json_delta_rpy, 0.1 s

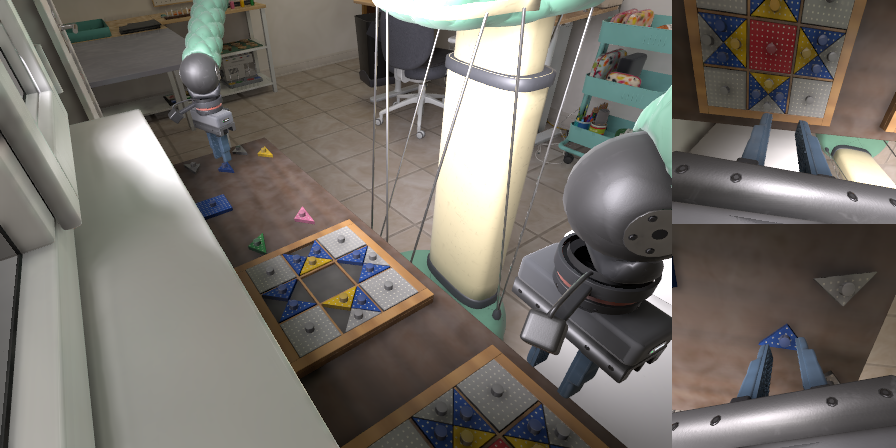R 541 -229 44, 0 0 -100, 44 -90 0, 28. L 361 629 131, 0 0 -100, 0 -100 0, 28. Base. Camera 636 752 502, -30 -74 -60, -90 42 -7

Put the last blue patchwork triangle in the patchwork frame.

{"right": {"position": {"x": 0.7, "y": -0.4, "z": -4.1}}}
